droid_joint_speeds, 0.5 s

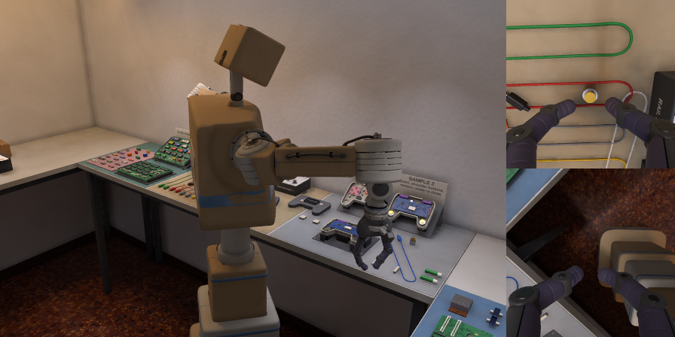R joints 110 49 -117 123 -73 4 -17, 323 -314 142, 0 0 -100, -100 2 0, 15, tips 0 -16 146, 0 16 147. L joints 80 109 -126 51 -52 31 -97, -35 761 53, 1 -1 -100, 76 66 0, 31, tips 0 24 146, 0 -24 146. Torso joints 581. Base. Camera -173 -1243 793, 17 92 -35, 98 -19 0

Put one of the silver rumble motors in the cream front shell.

[0.00, 0.00, 0.00, 0.00, 0.00, 0.00, 0.00, 0.88, 0.000, 0.000, 0.000, 0.000, 0.000, 0.000, 0.01, -0.02, -0.04, -0.03, 0.03, 0.03, 0.01, 0.76, 0.000, 0.000, 0.000, 0.000, 0.000, 0.000, 0.000, 0.000, 0.000, 0.000]
